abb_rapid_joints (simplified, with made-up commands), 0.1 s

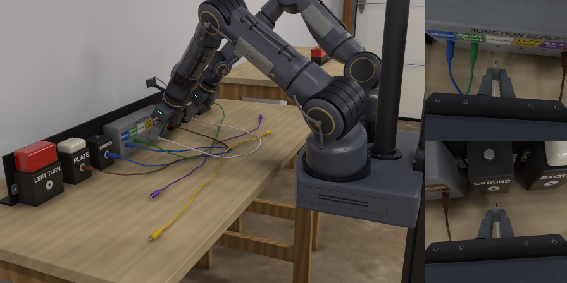R joints 2 48 3 89 118 -22 49, 642 -201 50, 51 0 -86, -1 -100 0, 11. L joints -18 59 4 79 118 -34 64, 641 21 50, 49 0 -87, 0 -100 0, 12. Torso joints 540. Base. Camera -153 1259 530, 41 -85 -33, -90 -43 -2
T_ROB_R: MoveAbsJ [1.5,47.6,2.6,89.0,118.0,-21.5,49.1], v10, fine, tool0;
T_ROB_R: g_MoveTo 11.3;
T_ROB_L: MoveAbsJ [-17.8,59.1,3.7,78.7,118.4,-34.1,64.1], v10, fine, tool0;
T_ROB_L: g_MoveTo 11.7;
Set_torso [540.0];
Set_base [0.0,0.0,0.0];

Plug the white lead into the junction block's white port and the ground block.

T_ROB_R: MoveAbsJ [1.5,47.8,2.6,88.9,117.9,-21.4,49.2], v20, fine, tool0;
T_ROB_R: g_MoveTo 0.3;
T_ROB_L: MoveAbsJ [-17.7,59.1,3.6,78.8,118.2,-33.7,64.1], v20, fine, tool0;
T_ROB_L: g_MoveTo 0.0;
Set_base [-0.2,0.0,0.0];
